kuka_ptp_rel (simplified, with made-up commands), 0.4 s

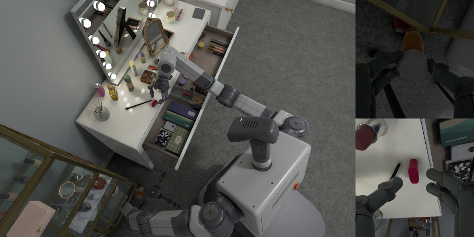R joints 101 -3 -27 57 -131 110 28, 767 50 819, 2 36 -93, -99 -14 -8, 33, tips 0 -26 145, 12 24 146, -12 24 146. L joints 74 44 -126 38 -154 -26 48, 528 519 163, 38 -25 -89, 63 -64 45, 28, tips 0 22 145, 12 -23 146, -12 -23 146. Torso joints 16. Camera 346 321 1727, 26 -28 -92, -69 -72 2

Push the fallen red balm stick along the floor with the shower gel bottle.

R: GRIP(32.7)
L: PTP_REL {A1 -1.61, A2 1.23, A3 1.48, A4 -0.79, A5 0.58, A6 -2.24, A7 -2.41}
L: GRIP(13.2)
